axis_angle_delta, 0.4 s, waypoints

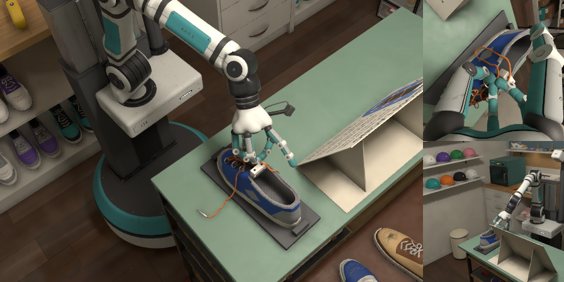R 633 29 119, 53 -27 -81, -10 -96 25, 3, tips 0 -8 133, 93 -31 143, 6 7 134, -7 7 134, -94 -31 143. Base. Camera 1087 -420 1114, -48 33 -81, 66 75 -8

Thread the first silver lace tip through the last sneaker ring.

position: 0.1 -0.4 -0.2; rotation: 0.11 0.16 -0.98 2.4; gripper: 1.1; thumb: 0.0 -0.6 -0.1; index: 2.0 -0.6 -1.4; middle: 0.2 0.4 -0.1; ring: -0.2 0.4 -0.1; little: -1.9 -0.5 -1.4
base: 0.0 0.0 0.0
